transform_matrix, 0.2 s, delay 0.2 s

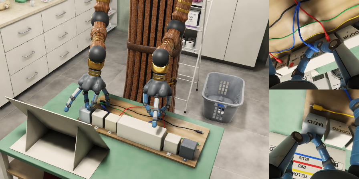R 636 -163 956, 16 -13 -98, 63 77 0, 0, tips 0 -7 179, 115 0 176, 0 7 178, -116 0 177. L 604 175 972, 19 4 -98, -17 99 1, 6, tips 0 13 178, 139 0 161, 0 -13 178, -140 0 161. Camera 1743 361 1854, -81 -21 -55, -28 96 5
right matrix: -0.756 0.634 0.159 0.636 0.620 0.773 -0.134 -0.163 -0.208 -0.003 -0.978 0.956; gripper: 0.000; thumb: 0.000 -0.007 0.179; index: 0.115 0.000 0.176; middle: 0.000 0.007 0.178; ring: -0.116 0.000 0.177
left matrix: -0.969 -0.165 0.186 0.604 -0.161 0.986 0.039 0.175 -0.189 0.008 -0.982 0.972; gripper: 0.006; thumb: 0.000 0.013 0.178; index: 0.139 0.000 0.161; middle: 0.000 -0.013 0.178; ring: -0.140 0.000 0.161

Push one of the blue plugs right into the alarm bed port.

right matrix: -0.756 0.634 0.161 0.636 0.621 0.773 -0.128 -0.162 -0.206 0.003 -0.979 0.943; thumb: 0.000 -0.001 0.175; index: 0.115 0.000 0.177; middle: 0.000 -0.002 0.173
left matrix: -0.967 0.149 0.206 0.607 0.146 0.989 -0.030 0.106 -0.209 0.001 -0.978 0.938; gripper: 0.000; thumb: 0.000 -0.013 0.159; index: 0.140 0.000 0.160; middle: -0.001 0.025 0.148; ring: -0.139 0.000 0.161
